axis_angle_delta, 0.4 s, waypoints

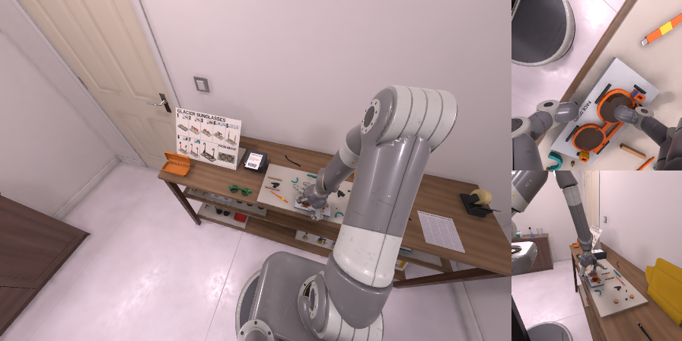R 474 35 36, 7 4 -100, 84 54 8, 46, tips 0 -36 157, 30 125 157, 0 34 158, -30 125 157. Base. Camera 10 179 869, 58 18 -79, 30 -96 0

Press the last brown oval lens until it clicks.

position: -0.1 0.0 1.4; rotation: -0.12 0.99 -0.09 0.6; gripper: 4.8; thumb: 0.0 0.0 0.1; index: 0.0 0.0 0.0; middle: 0.0 0.1 0.3; ring: 0.0 0.0 0.0
base: 0.0 0.0 0.0
